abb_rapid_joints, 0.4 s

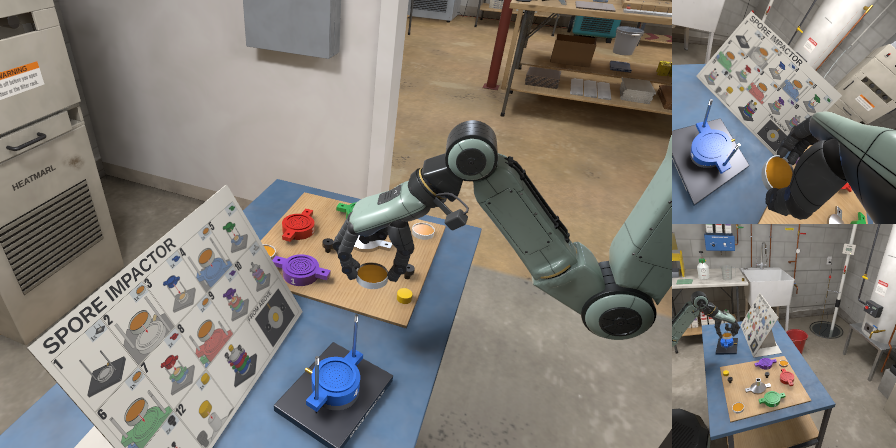R joints -48 1 136 1 -100 -2, 346 334 983, 1 -1 -100, 63 78 0, 48, tips 20 22 148, 31 90 150, 8 89 149, -13 52 67. Torso joints 682. Base. Camera -191 699 1520, 72 -39 -57, -46 -89 3
MoveAbsJ [-48.4,0.8,136.1,1.2,-100.0,-2.4], vmax, fine, tool0;
g_MoveTo 48.3;
Set_thumb [19.7,22.2,148.5];
Set_index [30.7,89.6,149.8];
Set_middle [7.8,89.5,149.3];
Set_ring [-13.4,52.1,67.0];
Set_torso [682.1];
Set_base [0.0,0.0,0.0];

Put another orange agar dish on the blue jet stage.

MoveAbsJ [-64.9,6.1,132.1,-9.7,-102.2,10.9], vmax, fine, tool0;
g_MoveTo 33.6;
Set_thumb [20.6,32.2,146.9];
Set_index [30.3,84.3,149.0];
Set_middle [7.8,85.1,148.3];
Set_base [-0.2,0.0,0.0];
